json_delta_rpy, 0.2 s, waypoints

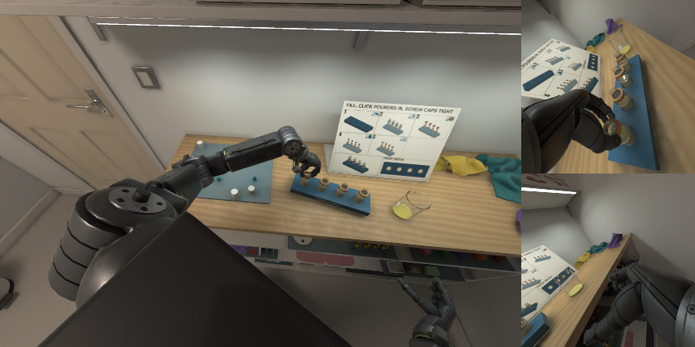R 411 -272 919, 77 54 -34, 57 -82 -1, 81, tips 13 -10 103, 18 89 104, 4 90 105, -11 90 102, -24 88 86. L 546 134 944, 0 0 -100, -74 67 0, 26, tips 12 -19 104, 20 -56 105, 5 -59 105, -9 -36 47, -18 -36 43. Base. Head 36 52. Camera 113 44 1473, 50 36 -79, 59 -81 0

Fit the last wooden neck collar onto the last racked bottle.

{"right": {"position": {"x": 0.1, "y": 0.0, "z": 0.0}, "thumb": {"thumb_x": 0.1, "thumb_y": 0.0, "thumb_z": 0.0}, "middle": {"middle_x": 0.0, "middle_y": 0.2, "middle_z": 0.0}, "little": {"little_x": -0.1, "little_y": 0.1, "little_z": 0.1}}, "left": {"position": {"x": 0.5, "y": 0.7, "z": -7.7}, "rotation": {"roll": -0.1, "pitch": -0.5, "yaw": 0.0}, "grip": 0.14, "thumb": {"thumb_x": 1.1, "thumb_y": -12.8, "thumb_z": -2.9}, "index": {"index_x": -0.6, "index_y": 6.6, "index_z": -2.0}, "middle": {"middle_x": -0.1, "middle_y": 5.2, "middle_z": -1.5}, "ring": {"ring_x": -0.3, "ring_y": 0.6, "ring_z": -0.2}, "little": {"little_x": 0.3, "little_y": 0.0, "little_z": -0.1}}, "base": {"forward": -0.1, "left": 0.0, "turn_left": 0.0}}
